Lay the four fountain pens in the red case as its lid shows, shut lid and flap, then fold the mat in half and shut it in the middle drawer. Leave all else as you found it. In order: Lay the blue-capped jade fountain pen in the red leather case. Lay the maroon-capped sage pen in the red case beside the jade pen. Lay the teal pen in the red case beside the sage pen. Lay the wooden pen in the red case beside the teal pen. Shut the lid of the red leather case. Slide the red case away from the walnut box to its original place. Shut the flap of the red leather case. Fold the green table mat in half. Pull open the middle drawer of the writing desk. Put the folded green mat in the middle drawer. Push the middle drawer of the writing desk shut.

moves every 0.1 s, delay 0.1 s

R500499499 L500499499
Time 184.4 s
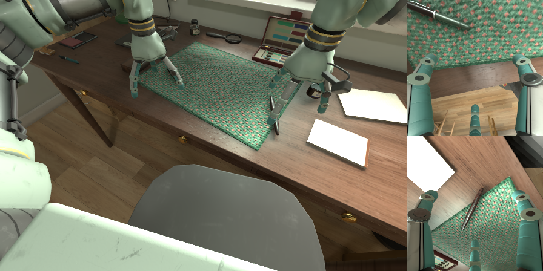C553 R555576334500600500403500526142t500418647i571541647m429541647e609530291 L463583367500600500597500474142t500582647i571459647m429459647e405534328 E514553

E490498
E464493
E430487
E399481
L501498499 E384478
E388479
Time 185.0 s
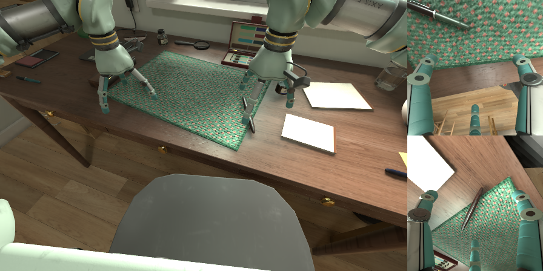C550 R525577345500600500400500498142t500418647i571541647m429541647e588531318 L426584351500600500600500502142t500582647i571459647m429459647e381535297 E498550

L501498499 E413484
hold
hold
hold
hold
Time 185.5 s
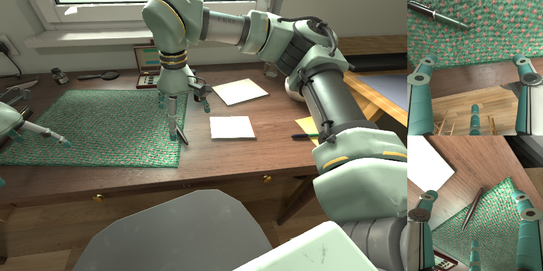C546 R482578345500600500407500462142t500418647i571541647m429541647e551532343 L388585316500600500593500538142t500582647i571459647m429459647e366536250 E478546

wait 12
R501497499 L501497499
R501492499e499494500 L501492499e501494502
R501484499e499486500 L501483499e501486502
R501474499e499477500 L501473499e501477503
R501466499e499470500 L501465499e502470503
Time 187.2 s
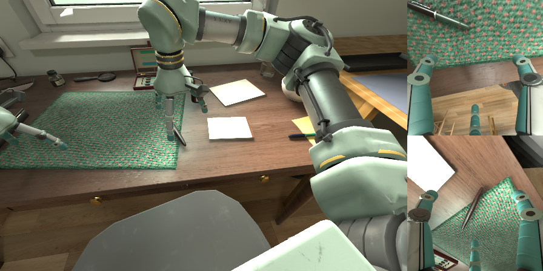C546 R482578345500600500408500462142t500418647i571541647m429541647e551531343 L388585316500600500592500538142t500582647i571459647m429459647e366535249 E477546

R501464499e499468500 L501465500e502468503
R501466500e499469500 L501467500e501469503
R501468500e499470500 L501469500e501470503
R501470500e499471500 L501470499e501471503
R501472499e499473500 L501471499e501473502
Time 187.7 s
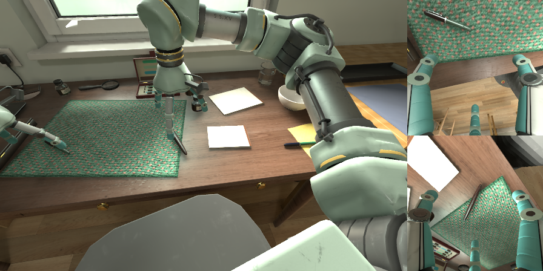C546 R482576345500600500408500462142t500418647i571541647m429541647e551530343 L388584316500600500592500538142t500582647i571459647m429459647e366534249 E477546

R501478499e499478501 L501477499e500477502
R501486499
hold
hold
hold
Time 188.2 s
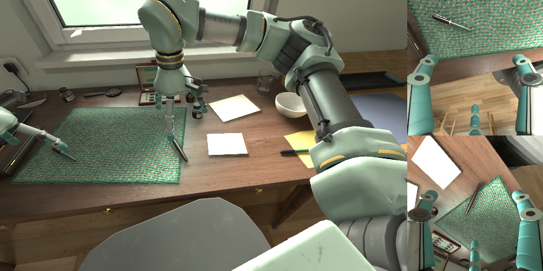C546 R482578345500600500408500462142t500418647i571541647m429541647e551532343 L388586316500600500592500538142t500582647i571459647m429459647e366536249 E477546

L501497499
hold
hold
R514499498500505500500t500505500i496498500m504498500 L500498494500496500500t500495500i495503500m505503500
R528501496500510500500t500512500i490494500m510494500 L499499488500491500500t500488500i489506500m511506500
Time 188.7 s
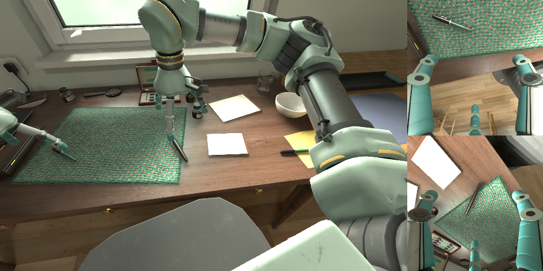C546 R482578345500600500408500462142t500418647i571541647m429541647e551532343 L388585316500600500592500538142t500582647i571459647m429459647e365536249 E477546

R548503494500517500500t500511500i490494500m510494500 L498499480500484500500t500488500i490506500m510506500
R563504492500522500500t500509499i491495499m509495499 L497499474500479500500t500491500i491505500m509505500
R573505492500526500500t500506500i491495500m509495500 L495499467500473500500t500494500i490506500m510506500
R578505491500528500500t500505500i490494500m510494500 L494499462500469500500t500495500i490506500m510506500
R579505491500529500500t500506500i490494500m510494500 L493500457500466500500t500495500i491505500m509505500
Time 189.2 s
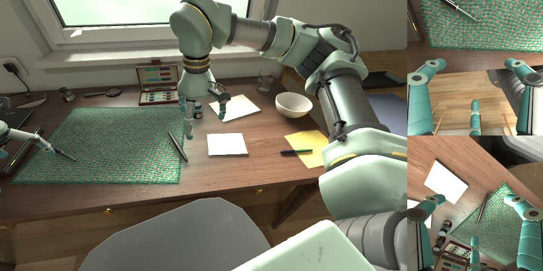C546 R502580343500600500401500486113t500434647i555532647m445532647e574537340 L386585307500600500580500560112t500566647i554469647m446469647e362538240 E477546

R579505490500529500500t500507500i490494500m510494500 L493500456500464500500t500493500i490506500m510506500
R579505491500529500500t500508500i490494500m510494500 L492500455500463500500t500492500i490506500m510506500
R579506491500529500500t500508500i490494499m510494499 L492500455500463500500t500492500i490506500m510506500
R579506491500529500500t500508500i490494495m510494495 L492500455500463500500t500492500i496502500m504502500
R579506490500529500500t500508500i490494490m510494490 L492500455499463500500t500491500i496502500m504502500
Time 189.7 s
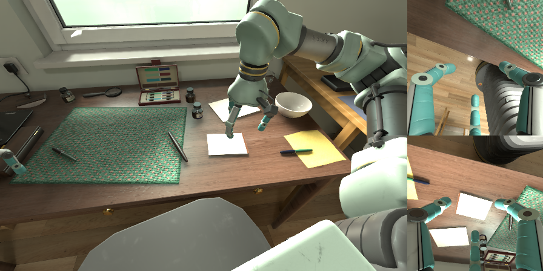C546 R533582340499600501403499526082t500445647i540523646m460523646e603542327 L383586290500600501543499590082t500555647i540477647m460477647e357542224 E477546

R579506490499529499500t500509500i489494488m511494488 L492500455499463500500t500491500
R579505490499529499500t500511495i490494491m510494491 L492501455499464500500t500499499i495503499m505503499
R578505491499529499500t500512491i496498495m504498495 L492501456500465500500t500490498i484509496m516509496
R578505491500529500500t500512488i497499498m503499498 L493501458500466500500t500497499i497502499m503502499
R577506491500528500500t500512490i498499499m502499499 L494500462500469500500t500498501i505497501m495497501
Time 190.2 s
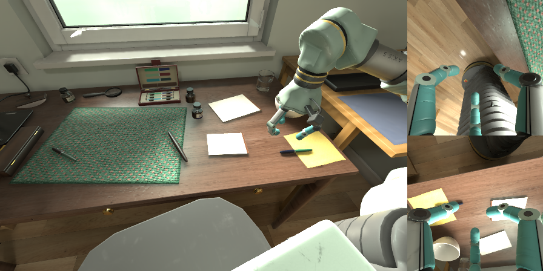C546 R563585337499600500421500561049t500462640i526515633m474515633e625548303 L379587273500600500495500600059t500543646i530483645m470483645e356546207 E477546

R574505491500527500500t500508498i496498499m504498499 L495500468500474500500
R562504492500523499500i488493494m512493494 L496500475499480500500i505497501m495497501
R548503493500518499500t500496502i500499500m501500500 L497499482499485500500
R529502496500511499500t500499497 L498499489
Rt500501497i505503503
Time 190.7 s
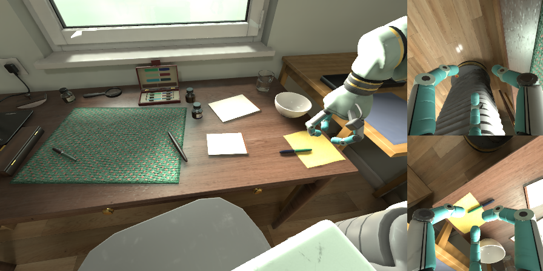C546 R588587334499600500444499583035t500469636i520511631m481512630e634551285 L377587263500600500464500593071t500544647i537478647m463478647e357547198 E477546

R505499499m497501501
Rt500502499
hold
Rt500501500 L500499498
hold
hold
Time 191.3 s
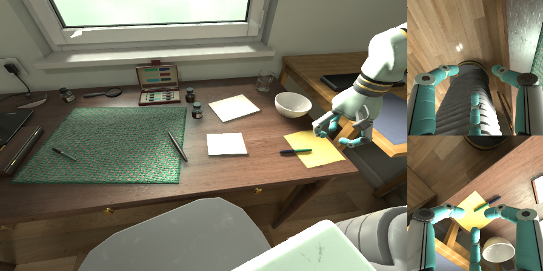C546 R591587334500600500447500585038t500472633i523513633m477513632e634551283 L377587262500600500462500593071t500544647i537478647m463478647e357547197 E477546

R500498499
L500498498
R500498498
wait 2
R500498499
hold
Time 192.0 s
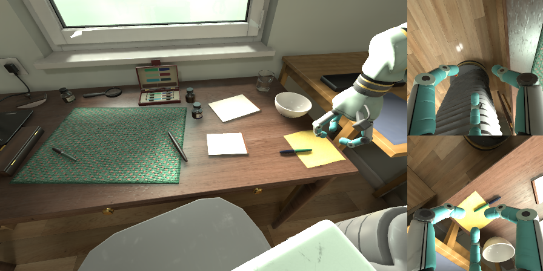C546 R591587333500600500447500585038t500473633i523513633m477513632e634551283 L377587261500600500462500593071t500544647i537478647m463478647e357547197 E477546

hold
B503503504
B510510514
B520521528
B530531542
B537540553
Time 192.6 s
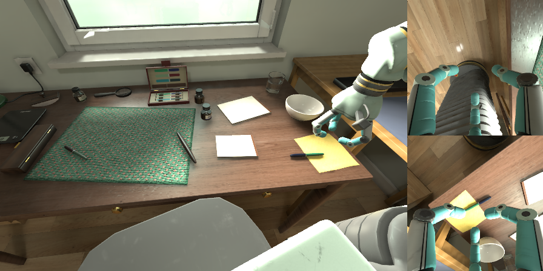C546 R589587334499600500447499585038t500472633i523513633m476513632e632551285 L376586262499600500462500593071t500544647i537478647m463478647e355547198 E477546

B541545560
B541546561
B539543557
B534536549
B526527537
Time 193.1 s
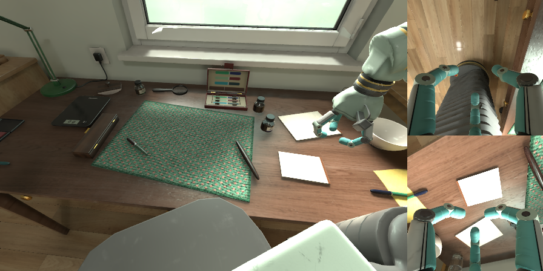C546 R591587333500600500447500585038t500473633i523513633m476513632e636551283 L377587261500600500462500593071t500544647i537478647m463478647e359547196 E477546

B515516523
hold
hold
hold
hold
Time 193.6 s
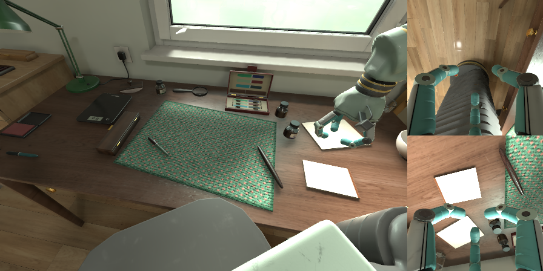C546 R591587333499600500447499585038t500473633i523513633m476513632e634551283 L377586261500600500462500593071t500544647i537478647m463478647e357547197 E477546

hold
hold
hold
hold
hold
